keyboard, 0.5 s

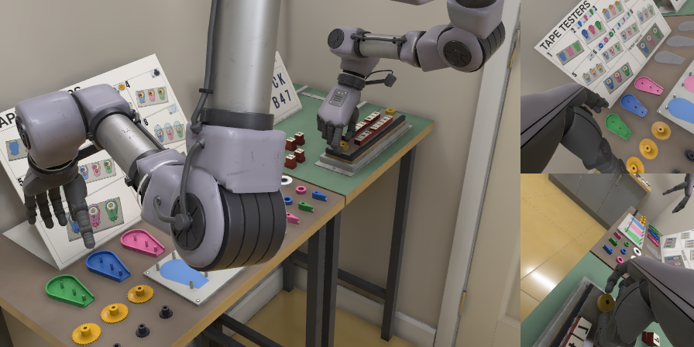R 177 662 1231, 5 99 11, -60 12 -79, 19, tips 15 23 108, 23 69 110, 5 44 74, -11 40 66, -27 38 59. L -295 541 754, 13 98 -14, 53 -19 -83, 96, tips 15 12 123, 26 -105 124, 5 -106 125, -16 -106 122, -40 -102 103. Base. Camera 708, -1 51 86, 100 2 0

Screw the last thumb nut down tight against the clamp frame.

R> d1 r1 s3 k3 q44
